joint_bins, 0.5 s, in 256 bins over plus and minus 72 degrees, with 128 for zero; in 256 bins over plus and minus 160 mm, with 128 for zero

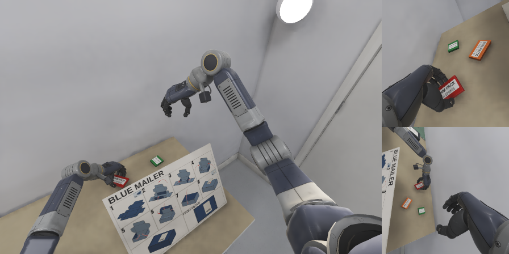R joints 19 76 -35 68 67 -92 -45, 617 -101 1254, 25 -3 -97, 29 96 4, 45, tips 15 17 125, 21 77 125, 4 77 125, -12 77 122, -27 79 109. L joints 28 44 -44 52 50 -56 -37, 636 203 909, 1 1 -100, -82 58 0, 44, tips 16 -16 124, 21 -76 125, 4 -75 126, -13 -73 121, -28 -70 109. Torso joints 718. Base. Camera 120 -22 1591, 75 -20 -63, -26 -97 0

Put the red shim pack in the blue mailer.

128 128 128 128 128 128 128 119 128 128 128 128 128 128 128 128 128 128 128 128 128 128 128 142 141 133 153 134 93 132 78 126 135 130 129 124 129 128 126 128 128 128 128 128 128 128 128 128 128 128
